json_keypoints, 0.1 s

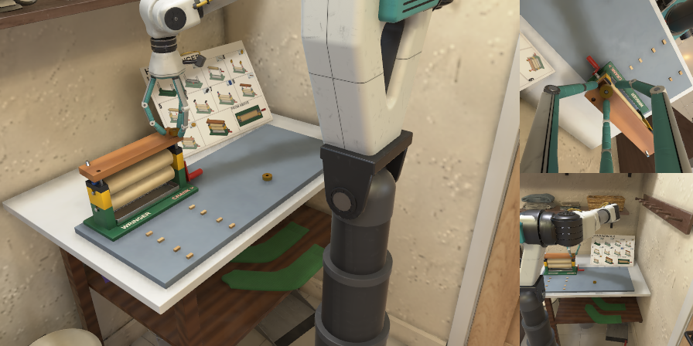R 585 -104 199, 0 0 -100, -35 94 0, 40, tips 0 -26 200, 23 13 199, -23 13 199. Base. Camera -306 624 706, 56 -67 -49, -77 -63 -3
{"arm": {"points": [585.3, -104.4, 318.5, 595.9, -131.8, 198.4, 574.9, -75.8, 198.7], "thumb": [0.0, -26.2, 199.5], "index": [23.0, 13.2, 199.2], "middle": [-22.6, 13.3, 199.3]}, "base": [0.0, 0.0, 0.000]}

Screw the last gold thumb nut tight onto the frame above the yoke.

{"arm": {"points": [583.3, -106.9, 338.0, 594.6, -134.9, 218.1, 572.7, -79.4, 217.9], "thumb": [0.0, -26.4, 199.6], "index": [22.3, 13.2, 199.1], "middle": [-22.2, 13.4, 199.2]}, "base": [0.0, 0.1, 0.000]}
